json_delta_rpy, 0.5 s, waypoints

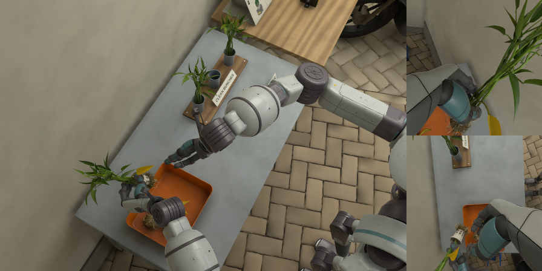R 795 306 332, 53 68 -51, -15 -51 -84, 32, tips 22 32 153, 30 84 154, 6 84 155. L 898 426 226, 68 -60 -42, -36 -77 53, 20, tips 21 -35 153, 34 -74 154, 9 -77 154. Base. Camera 426 689 1598, 24 -37 -90, -82 -57 2

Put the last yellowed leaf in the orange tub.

{"right": {"position": {"x": 6.7, "y": 22.8, "z": 5.9}, "rotation": {"roll": 2.1, "pitch": -0.1, "yaw": -2.3}, "thumb": {"thumb_x": 0.1, "thumb_y": -0.6, "thumb_z": -0.6}, "index": {"index_x": 0.0, "index_y": 0.1, "index_z": -0.2}, "middle": {"middle_x": -0.8, "middle_y": -0.2, "middle_z": -0.3}}, "left": {"position": {"x": -17.1, "y": -10.5, "z": 1.9}, "rotation": {"roll": -2.4, "pitch": 1.7, "yaw": 2.3}, "grip": 0.04, "thumb": {"thumb_x": 3.2, "thumb_y": -30.8, "thumb_z": -10.7}, "index": {"index_x": -2.8, "index_y": 15.6, "index_z": -5.9}, "middle": {"middle_x": -1.1, "middle_y": 14.0, "middle_z": -6.0}}, "base": {"forward": 0.0, "left": -0.1, "turn_left": 0.0}}
